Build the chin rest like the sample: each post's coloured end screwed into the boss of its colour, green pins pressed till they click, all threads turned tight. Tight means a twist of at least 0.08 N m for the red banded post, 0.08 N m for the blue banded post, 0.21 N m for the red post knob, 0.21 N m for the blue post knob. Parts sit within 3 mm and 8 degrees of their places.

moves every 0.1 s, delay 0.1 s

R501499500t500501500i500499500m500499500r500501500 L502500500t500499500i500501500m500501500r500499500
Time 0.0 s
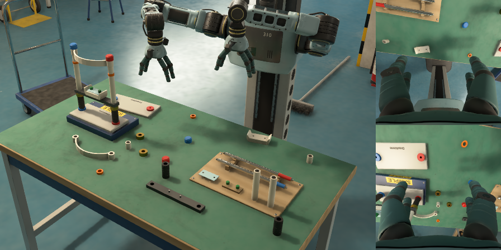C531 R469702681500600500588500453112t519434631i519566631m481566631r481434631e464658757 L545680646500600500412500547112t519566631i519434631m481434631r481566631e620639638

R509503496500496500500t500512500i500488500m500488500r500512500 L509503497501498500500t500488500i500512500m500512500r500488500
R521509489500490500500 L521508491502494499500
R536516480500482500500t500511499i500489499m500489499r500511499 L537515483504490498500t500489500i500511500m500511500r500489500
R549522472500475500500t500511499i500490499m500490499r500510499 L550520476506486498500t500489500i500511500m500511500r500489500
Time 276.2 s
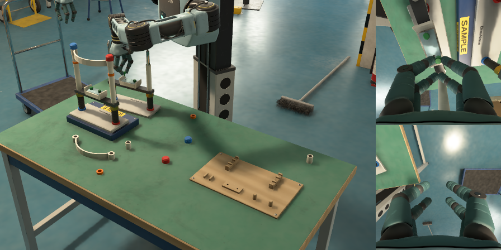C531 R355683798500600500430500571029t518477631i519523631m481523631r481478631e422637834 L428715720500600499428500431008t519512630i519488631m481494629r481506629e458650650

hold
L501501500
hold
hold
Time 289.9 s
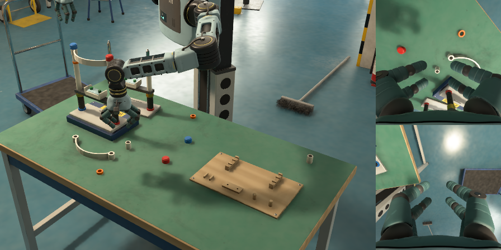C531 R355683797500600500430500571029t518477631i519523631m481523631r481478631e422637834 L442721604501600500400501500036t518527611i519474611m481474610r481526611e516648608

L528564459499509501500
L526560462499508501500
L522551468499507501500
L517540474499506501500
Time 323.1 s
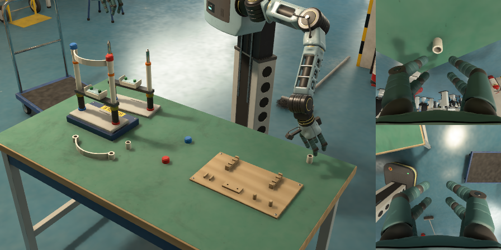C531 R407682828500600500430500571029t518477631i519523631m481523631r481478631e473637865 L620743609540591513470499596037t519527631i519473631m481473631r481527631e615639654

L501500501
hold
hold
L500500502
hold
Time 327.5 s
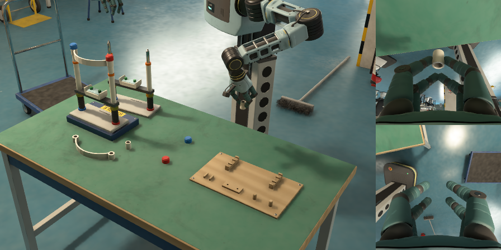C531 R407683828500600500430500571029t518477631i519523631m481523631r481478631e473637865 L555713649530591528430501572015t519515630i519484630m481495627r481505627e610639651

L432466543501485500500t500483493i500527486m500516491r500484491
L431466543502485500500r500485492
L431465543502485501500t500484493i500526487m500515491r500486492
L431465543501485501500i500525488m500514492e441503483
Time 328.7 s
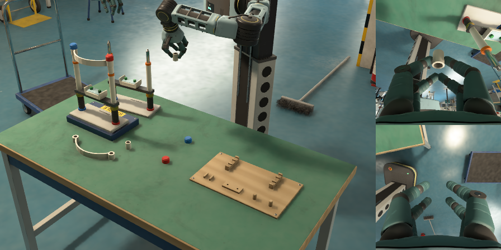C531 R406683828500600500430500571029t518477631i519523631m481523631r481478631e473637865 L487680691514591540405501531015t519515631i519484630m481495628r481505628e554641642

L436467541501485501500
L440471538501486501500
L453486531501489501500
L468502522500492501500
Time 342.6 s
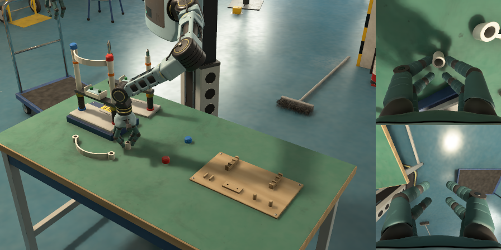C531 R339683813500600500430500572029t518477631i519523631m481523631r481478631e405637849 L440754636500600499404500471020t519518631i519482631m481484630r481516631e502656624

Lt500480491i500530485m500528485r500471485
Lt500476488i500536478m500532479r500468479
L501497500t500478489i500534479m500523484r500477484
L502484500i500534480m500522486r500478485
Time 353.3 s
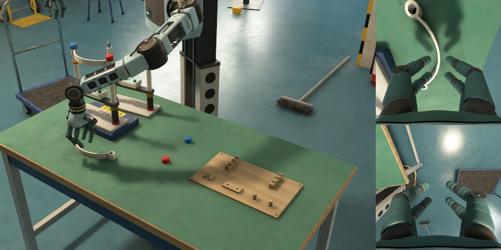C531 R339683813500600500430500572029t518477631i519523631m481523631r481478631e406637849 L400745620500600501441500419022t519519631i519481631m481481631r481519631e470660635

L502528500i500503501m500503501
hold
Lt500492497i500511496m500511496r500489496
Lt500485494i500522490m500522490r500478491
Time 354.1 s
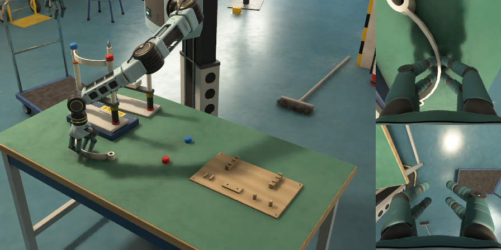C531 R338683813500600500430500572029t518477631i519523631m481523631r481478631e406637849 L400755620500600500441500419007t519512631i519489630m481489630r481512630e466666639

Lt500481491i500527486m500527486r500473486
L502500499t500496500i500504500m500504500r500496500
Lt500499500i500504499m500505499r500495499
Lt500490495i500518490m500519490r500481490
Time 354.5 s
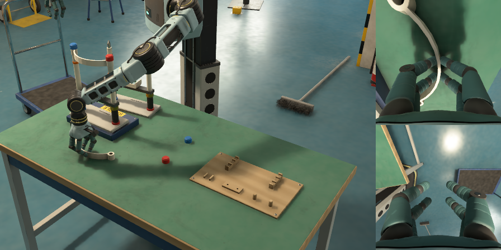C531 R338683813500600500430500572029t518477631i519523631m481523631r481478631e406637849 L400755620500600500441500419000t519509629i519493629m481492630r481508630e466666639

Lt500480488i500531478m500531478r500469478
Lt500479487i500531477m500532476r500467476
Lt500480488i500530478m500531477r500468477
Lt500481489
hold
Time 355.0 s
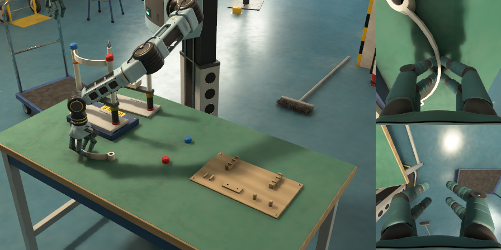C531 R338683813500600500430500572029t518477631i519523631m481523631r481478631e406637849 L400756620500600500441500419000t519508629i519494629m481493629r481508629e466666639

L501491501
L501475502e506484489
L501456507499500501500e514472481
L501438514498499502500
L501426522497498502500
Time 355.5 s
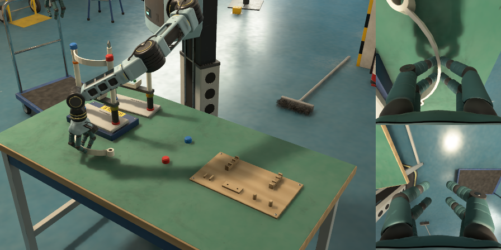C531 R338683813500600500430500572029t518477631i519523631m481523631r481478631e406637849 L400749620500600499441499419000t519508629i519494629m481493629r481508629e468662636

L500419527497498502500
L499417530497498503500
L499416531497498503500
L499416531496498503500
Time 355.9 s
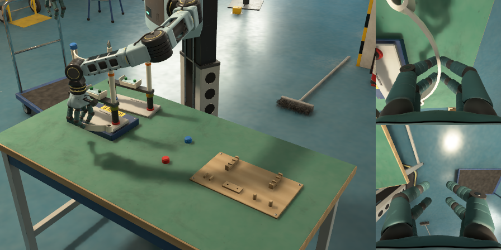C531 R339683813500600500430500572029t518477631i519523631m481523631r481478631e406637849 L400724628496600495442494418000t519508629i519494629m481493629r481508629e476649629

L499416530496497502500
L500416530496497502500
L499416530496497502500e493465505
L499416531496498502500
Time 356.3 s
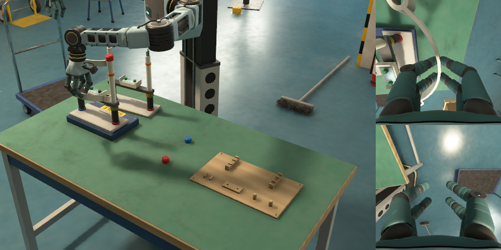C531 R338683813500600500430500572029t518477631i519523631m481523631r481478631e405637849 L399697638493599490445488417000t519508629i519494629m481493629r481508629e478639627

L499417532496498502500
L499420538496498502500
L498425545496497503500
L497435557495497503500
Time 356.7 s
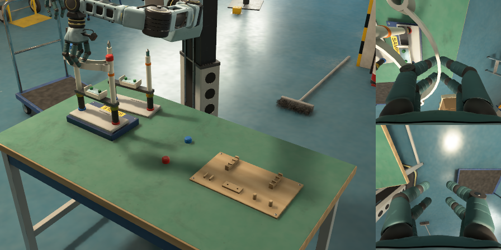C531 R338683813500600500430500572029t518477631i519523631m481523631r481478631e405637849 L398670648490598485448482417000t519508629i519494629m481493629r481508629e475628630

L496449568495497503500e471461532
L495466576495498503500e468463537
L495483580495498503500e466470541
L496495574496498502500
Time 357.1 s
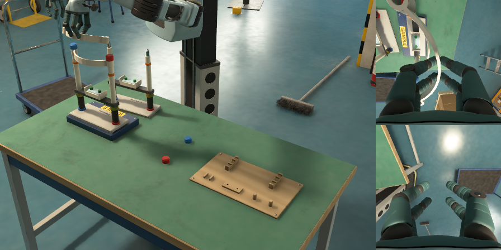C531 R338683813500600500430500572029t518477631i519523631m481523631r481478631e405637849 L396652669487597479451475416000t519508629i519494629m481493629r481508629e466616639

L497502562497498502500
L498504543
L500503523
hold
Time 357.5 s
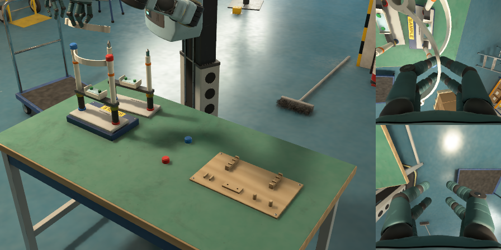C531 R338683813500600500430500572029t518477631i519523631m481523631r481478631e405637849 L395651690486595474454470417000t519508629i519494629m481493629r481508629e457610651

L502500502
hold
hold
B499500500
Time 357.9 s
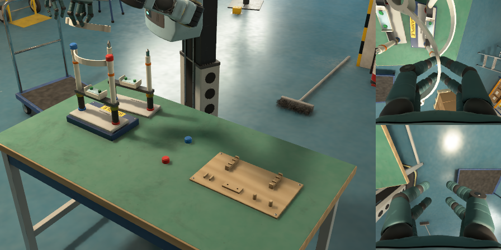C531 R338683813500600500430500572029t518477631i519523631m481523631r481478631e405637849 L395652693485596474454470416000t519508629i519494629m481493629r481508629e456610652

B492501500
B478503500
B463505501
B451506501
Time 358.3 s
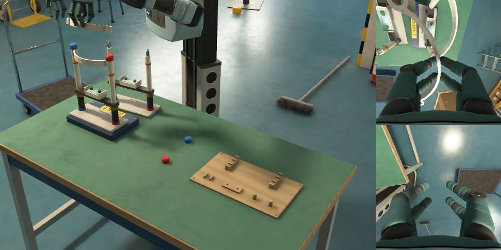C531 R341683814501600500430500572029t518477631i519523631m481523631r481478631e409637851 L397653694486596474454471416000t519508629i519494629m481493629r481508629e460610654

L508497502 B444507501
B443507501
B447506501
Lt499482490m500531477r500468476 B456505501
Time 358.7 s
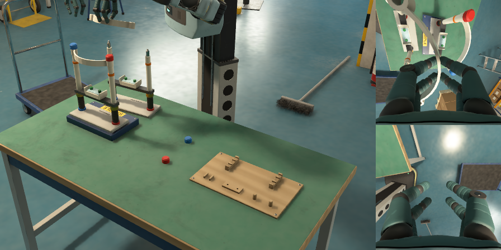C531 R364682822499600500430500571029t518477631i519523631m481523631r481478631e430637859 L421651702485595474454470416000t519508629i519494629m481493629r481508629e481610661

B469504501
B485502500
hold
hold
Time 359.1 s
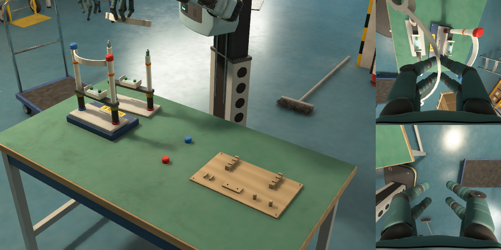C531 R377682827499600500430500571029t518477631i519523631m481523631r481478631e443637863 L435651707485595474454470416000t518508629i519494629m481493629r481507629e494611667

hold
hold
hold
hold
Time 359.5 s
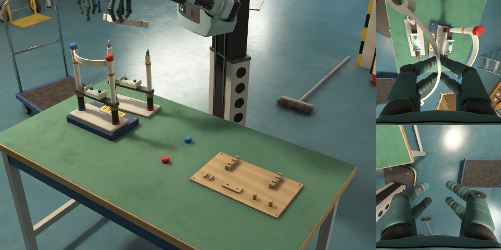C531 R375683826500600500430500571029t518477631i519523631m481523631r481478631e443637863 L432652707486596474454471416000t518508629i519494629m481493629r481507629e494610667

hold
hold
hold
hold
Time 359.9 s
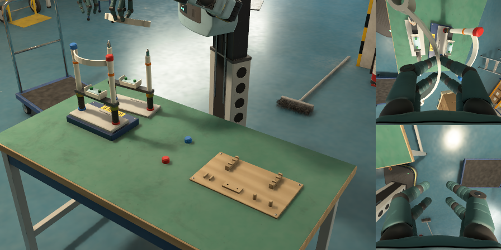C531 R376683826500600500430500571029t518477631i519523631m481523631r481478631e443637863 L433652707486596474454470416000t518508629i519494629m481493629r481507629e494610667

hold
hold
L502511500
L500523499
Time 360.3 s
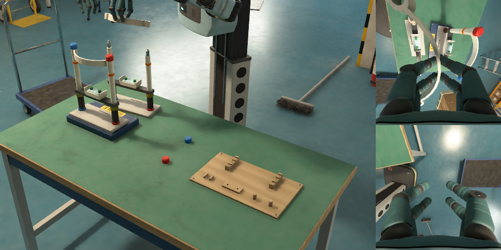C531 R376683826500600500430500571029t518477631i519523631m481523631r481478631e443637863 L433652707486596474454470416000t518508629i519494629m481493629r481507629e494610667

L500537499
L500543499
L501541500
L502534500
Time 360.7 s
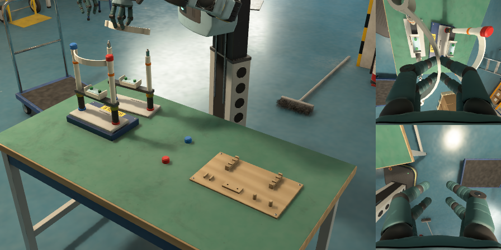C531 R376683826500600500430500571029t518477631i519523631m481523631r481478631e443637863 L432662707486596474454470416000t518508629i519494629m481493629r481507629e493614665

L502522500
hold
hold
hold
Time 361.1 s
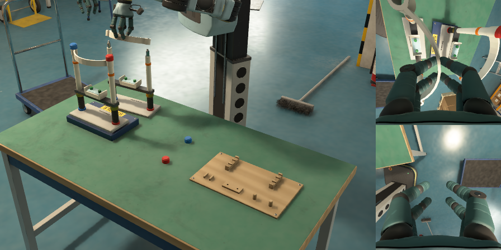C531 R376683826500600500430500571029t518477631i519523631m481523631r481478631e443637863 L432671707486595474454470416000t518508629i519494629m481493629r481507629e492618664

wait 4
L502499499
hold
hold
L502500500
L502503500500499500500
L502505500
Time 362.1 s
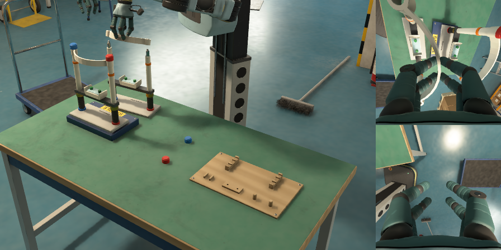C531 R376683826500600500430500571029t518477631i519523631m481523631r481478631e443637863 L433671707486596474454470416000t518508629i519494629m481493629r481507629e492618664

L501507500500499499500
L501507500
L501507500
L501507500500499500500
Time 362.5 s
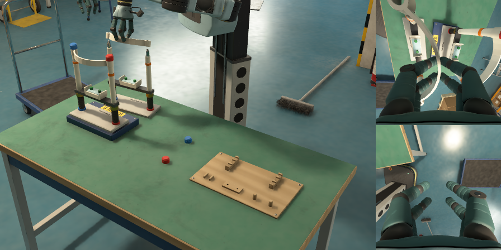C531 R376683826500600500430500571029t518477631i519523631m481523631r481478631e443637863 L433673707487596474455471416000t518508629i519494629m481493629r481507629e491619664

L502507500t501483490i500530479m500532476r500468475
L502507500
L502507500
L502507499
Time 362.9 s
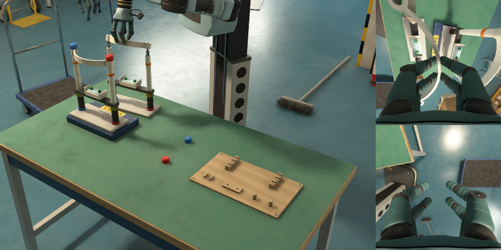C531 R376683826500600500430500571029t518477631i519523631m481523631r481478631e443637863 L433676707487596474455471415000t519508629i519494629m481493629r481507629e491620664

L501506499
L501506499
L501505499502500499500
L501506498504500498500
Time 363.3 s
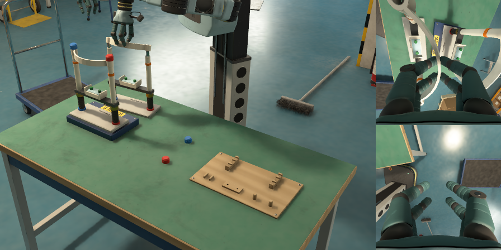C531 R376683826500600500430500571029t518477631i519523631m481523631r481478631e443637863 L432678707487596474455471415000t519508629i519494629m481493629r481507629e491621664

L500506497507500497500
L500506497508500496500
L500506497509500496500
L500506497508500496500
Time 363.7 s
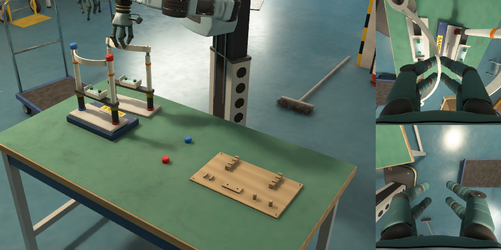C531 R376683826500600500430500571029t518477631i519523631m481523631r481478631e443637863 L432680706491598481455479413000t519508629i519494629m481493629r481508629e491623662

L501507498506500497500
L501507498505500497500
L501507499504500498500
L501507499503500498500
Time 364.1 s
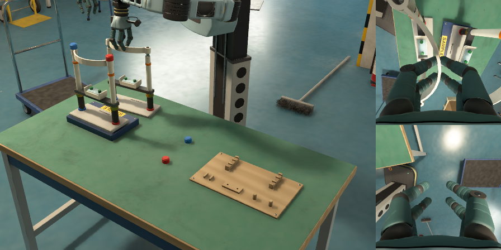C531 R376683826500600500430500571029t518477631i519523631m481523631r481478631e443637863 L432683706495599488454487412000t519508629i519494629m481493629r481508629e492626661

L501508499502500499500
L501508499502500499500
L502507499
L502506499t499483491r500467475
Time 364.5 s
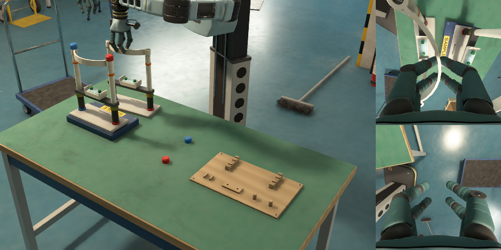C531 R376683826500600500430500571029t518477631i519523631m481523631r481478631e443637863 L432685705496600491454491412000t519508629i519494629m481493629r481508629e492628660

hold
hold
hold
Lt500485493i500525484m500528481r500471480
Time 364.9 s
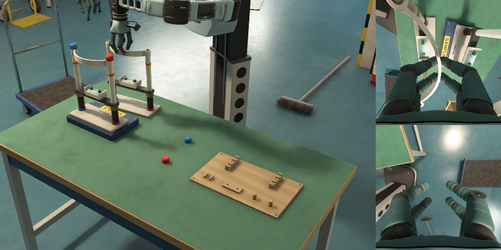C531 R376683826500600500430500571029t518477631i519523631m481523631r481478631e443637863 L432687705496600492454491412000t519509629i519494629m481493629r481508629e492629660

L501501500t500494497i500511494m500513493r500487493
Lt500501500i500499500m500499500r500501500
Lt500503500i500497500m500497500r500502500
Lt500504500i500495500m500495500r500504500
L502497500t500515501i500482501m500483501r500516501
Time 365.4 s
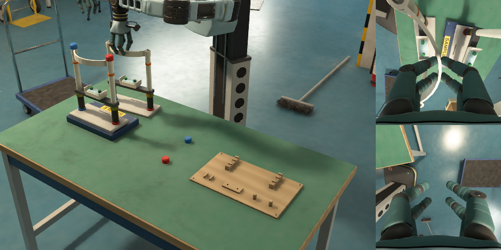C531 R376683826500600500430500571029t518477631i519523631m481523631r481478631e443637863 L432687705496600492454491412003t519511629i519492629m481491629r481510630e492629660

L502485499t500519501i500478501m500479501r500521500
L504472496t500514501i500483501m500483501r500516501
L510467481t500507501
L519469463
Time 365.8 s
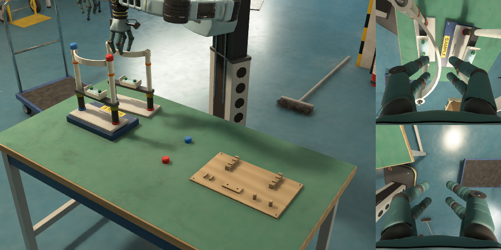C531 R376683826500600500430500571029t518477631i519523631m481523631r481478631e443637863 L432683705496600492454491412039t519528630i519473631m481473631r481528631e492627660

L528480445501501499500i500498500r500502500
L533490433
L536498428502500499500
L536504426e557508469
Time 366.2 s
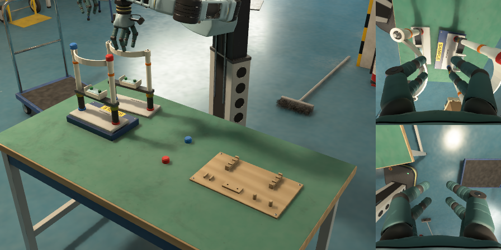C531 R376683826500600500430500571029t518477631i519523631m481523631r481478631e443637863 L439675690496600492453492412045t519531631i519470631m481470631r481531631e504626651

L536512427501500499500
L535519429501500499500
L535530432
L533539435501500498500
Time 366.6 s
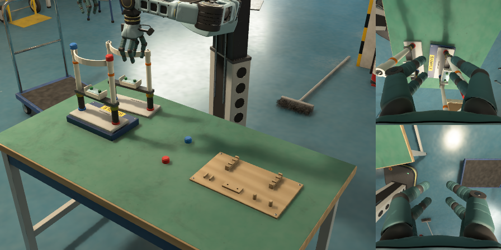C531 R376683826500600500430500571029t518477631i519523631m481523631r481478631e443637863 L449678667497600495453494412045t519531631i519469631m481470631r481531631e522629641

L530548439
L528554444501500499500
L526558448
L526561451501500499500
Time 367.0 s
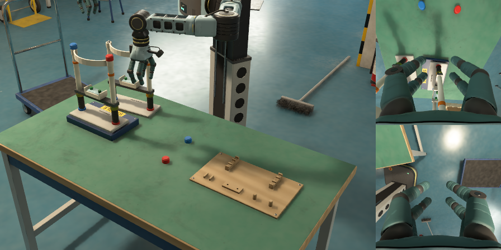C531 R376683826500600500430500571029t518477631i519523631m481523631r481478631e443637863 L459692646498600497453496412045t519531631i519469631m481470631r481531631e536636637

L525562452
L524563452e509514500
L524564452500501500500e502513500
L524564452500501500500
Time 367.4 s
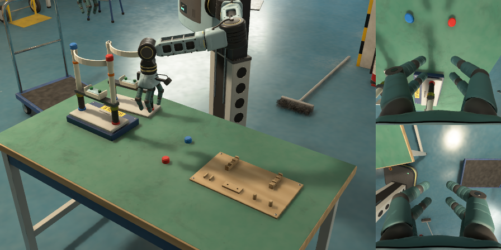C531 R376682826500600500430500571029t518477631i519523631m481523631r481478631e443637863 L466713630499600498453498412045t519531631i519469631m481470631r481531631e542642637

L522562455500500500500
L520559460500500500500
L515552471
L510543483
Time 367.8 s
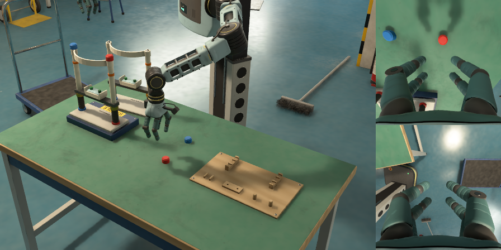C531 R376682826500600500430500571029t518477631i519523631m481523631r481478631e443637863 L473733615500600500452500412045t519531631i519469631m481470631r481531631e540647637

L505528493
L502514498
hold
hold
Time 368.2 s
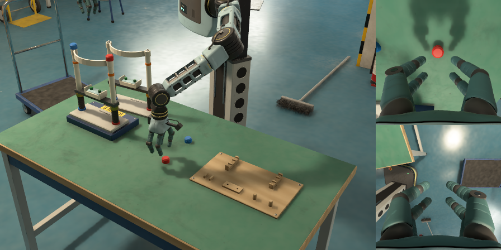C531 R376682826500600500430500571029t518477631i519523631m481523631r481478631e443637863 L475744611500600500452500412045t519531631i519469631m481470631r481531631e537652638

L500500500500500500500
hold
hold
hold
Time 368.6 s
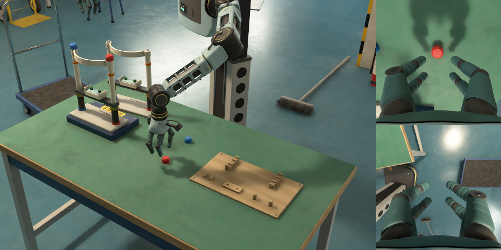C531 R376683826500600500430500571029t518477631i519523631m481523631r481478631e443637863 L475745611500600499452500412045t519531631i519469631m481470631r481531631e536652638

L502511501t500498499i500502500m500503500r500497500
L503523502t500492498i500511498m500511498r500488498
L503531502501500500500t500497500i500503500m500504500r500496500
L501530502t500491499i500512498m500512498r500488498
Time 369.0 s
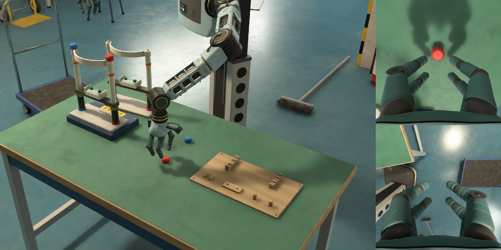C531 R376682826500600500430500571029t518477631i519523631m481523631r481478631e443637863 L476749611500600500452500412036t519526630i519474630m481475630r481525630e535653638

L501521501t500502501i500497501m500497501r500503501
hold
hold
hold
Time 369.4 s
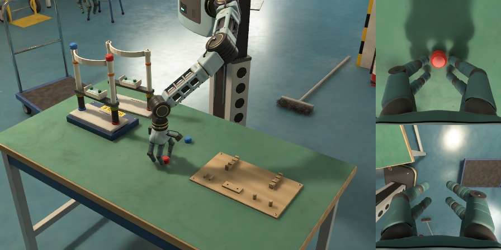C531 R376683826500600500430500571029t518477631i519523631m481523631r481478631e443637863 L476756611500600501452501412036t519526631i519474630m481475631r481525631e532657640

hold
Lm500499500
hold
hold
L500500501
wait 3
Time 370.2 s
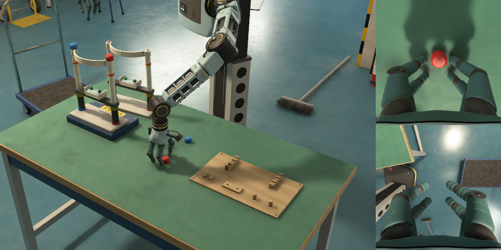C531 R376683826500600500430500571029t518477631i519523631m481523631r481478631e443637863 L475756611500600500452500412038t519527631i519473631m481473631r481527631e532657640

Lt500495500i500505500m500505500r500495500
L502500499i500510500m500510500
Lt500495500i500506500m500505500r500495500
Lt500495500i500504500m500505500r500495500
Lt500499500i500499500m500503500r500495500
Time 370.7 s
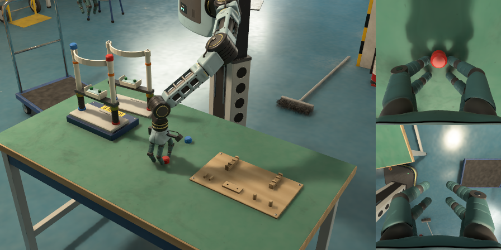C531 R376683826500600500430500571029t518477631i519523631m481523631r481478631e443637863 L475756611500600500452500412028t519523631i519479631m481479631r481523631e532658640

Lt500495498i500508498m500508498r500493498
Lt500486495i500523491m500520492r500480492
L501497501t500479491i500534484m500529485r500471485
L500484503t500481493i500530486m500521489r500479489
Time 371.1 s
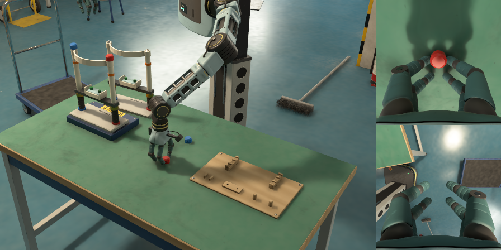C531 R376683826500600500430500571029t518477631i519523631m481523631r481478631e443637863 L476756611500600500452500412024t519521631i519480631m481488629r481513629e532658640

L499469508500502500500i500528488m500512494r500488494
L496455523500505500500t500484495i500525490m500509496r500491496
L494447539500509500500t500485495i500523491m500507497r500493497
L491443552500512500500t500487496i500522492m500506498r500494498
